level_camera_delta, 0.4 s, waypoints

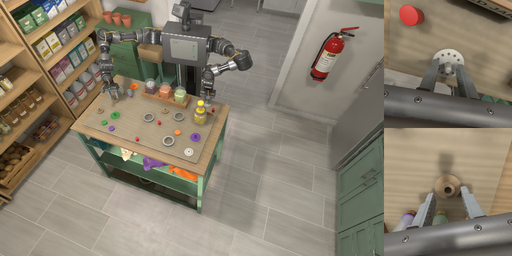R -613 1279 1255, 0 100 0, -99 0 13, 46. L 106 1307 1215, 0 100 0, -96 0 27, 32. Base. Camera 1341, -1 80 59, 100 1 0

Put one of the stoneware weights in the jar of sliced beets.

R500500500 L500500500500500500479
